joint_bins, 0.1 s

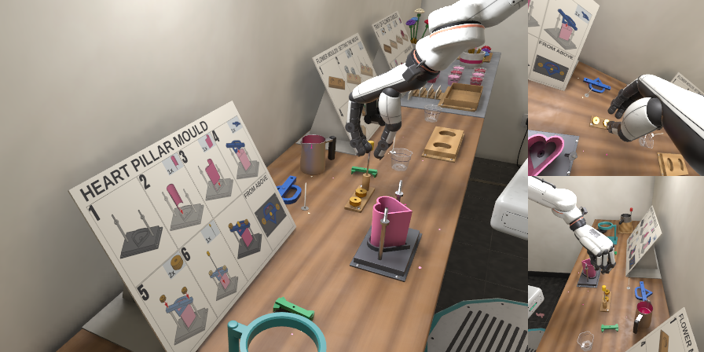R joints -51 -5 128 -59 54 71, 424 292 159, -1 -3 -100, 100 -10 -1, 15, tips 21 49 176, 34 84 178, 9 84 178, -14 58 93, -31 56 84. Torso joints 426. Base. Camera 25 1139 560, 56 -69 -46, -77 -63 0

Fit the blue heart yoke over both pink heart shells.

137 129 127 144 108 100 27 128 128 128 128 128 128 128 128 128 128 128 128 128 128 128 128 128 128 128
